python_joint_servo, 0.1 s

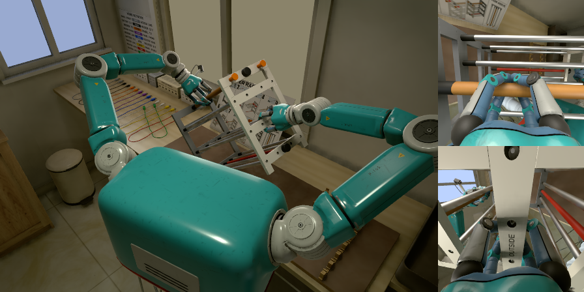R joints 119 67 -97 121 -58 18 40, 423 -17 386, 26 82 -51, -78 -13 -61, 1, tips 0 -7 119, 5 0 117, 0 7 118, -4 0 118. L joints 126 76 -124 93 -18 52 -46, 515 246 348, 20 -66 -73, 51 -56 65, 0, tips 0 7 121, 5 0 122, 0 -6 122, -7 0 120. Torso joints 444. Base. Camera -402 -321 946, 69 40 -61, 48 -88 -3
right.servo_j([2.071, 1.161, -1.692, 2.105, -1.013, 0.309, 0.695])
right.gripper.move(0.001)
right.move_thumb(0.000, -0.007, 0.119)
right.move_index(0.005, 0.000, 0.117)
right.move_middle(0.000, 0.007, 0.118)
right.move_ring(-0.004, 0.000, 0.118)
left.servo_j([2.192, 1.328, -2.167, 1.621, -0.319, 0.904, -0.802])
left.gripper.move(0.000)
left.move_thumb(0.000, 0.007, 0.121)
left.move_index(0.005, 0.000, 0.122)
left.move_middle(0.000, -0.006, 0.122)
left.move_ring(-0.007, 0.000, 0.120)
torso.move(0.444)
base.move(0.000, 0.000, 0.000)

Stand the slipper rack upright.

right.servo_j([2.038, 1.202, -1.841, 2.216, -1.143, 0.043, 0.712])
right.gripper.move(0.000)
right.move_thumb(0.000, 0.010, 0.107)
right.move_index(-0.018, 0.003, 0.099)
right.move_middle(0.000, -0.019, 0.096)
right.move_ring(0.018, 0.003, 0.101)
left.servo_j([2.289, 1.299, -2.177, 1.658, -0.500, 0.905, -0.657])
left.move_thumb(0.000, -0.002, 0.116)
left.move_index(-0.011, 0.000, 0.112)
left.move_middle(-0.001, 0.012, 0.111)
left.move_ring(0.005, -0.004, 0.113)
